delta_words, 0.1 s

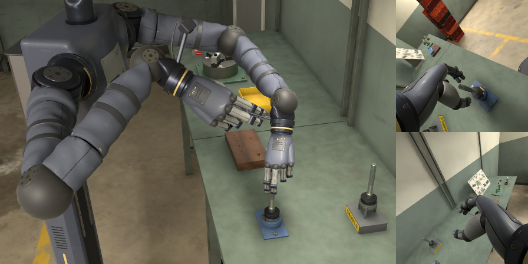R 78 516 909, 72 60 35, 46 -3 -89, 45, tips 15 16 124, 24 74 125, 6 78 125, -10 40 67, -21 39 60. L 159 873 1134, 0 100 1, 23 -1 97, 48, tips 15 -15 124, 24 -79 125, 6 -78 125, -10 -40 66, -22 -39 60. Base. Camera 1023, -3 53 85, 100 5 0

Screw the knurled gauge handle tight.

R near 1 close 15t500509500i500496500m500492500r500500500l500500500 L left 1 near 1 ccw 17 close 18t500491500i500512500m500508500r500500500l500500500 B500500500
